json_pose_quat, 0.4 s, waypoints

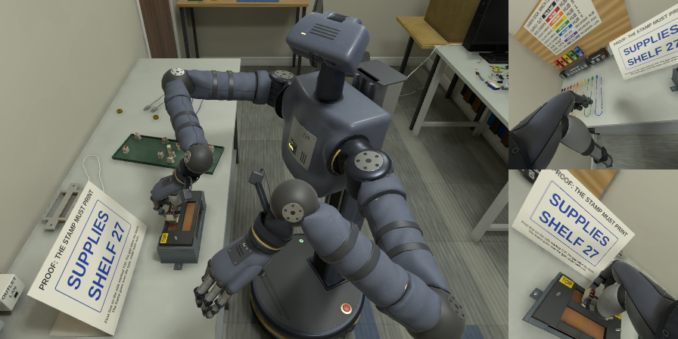R 520 -27 953, 0 0 -100, 90 -43 0, 7, tips 15 32 124, 15 61 125, 7 45 62, -10 43 56, -22 42 51. L 461 338 1114, 0 0 -100, -100 0 0, 96, tips 15 12 123, 21 -106 124, 4 -106 125, -12 -107 122, -28 -104 102. Base. Camera 550 642 1690, -30 -68 -67, -91 41 0
{"right": {"position": [0.520, -0.027, 0.953], "rotation": [0.001, 0.845, 0.535, -0.001], "gripper": 0.007, "thumb": [0.015, 0.032, 0.124], "index": [0.015, 0.061, 0.125], "middle": [0.007, 0.045, 0.062], "ring": [-0.010, 0.043, 0.056], "little": [-0.022, 0.042, 0.051]}, "left": {"position": [0.461, 0.338, 1.114], "rotation": [0.000, 0.707, -0.707, 0.000], "gripper": 0.096, "thumb": [0.015, 0.012, 0.123], "index": [0.021, -0.106, 0.124], "middle": [0.004, -0.106, 0.125], "ring": [-0.012, -0.107, 0.122], "little": [-0.028, -0.104, 0.102]}, "base": [0.000, 0.000, 0.000]}

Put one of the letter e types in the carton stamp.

{"right": {"position": [0.520, -0.027, 0.950], "rotation": [0.000, 0.845, 0.535, 0.000], "gripper": 0.000, "thumb": [0.016, 0.046, 0.120], "index": [0.017, 0.047, 0.121], "ring": [-0.011, 0.042, 0.056], "little": [-0.021, 0.042, 0.051]}}
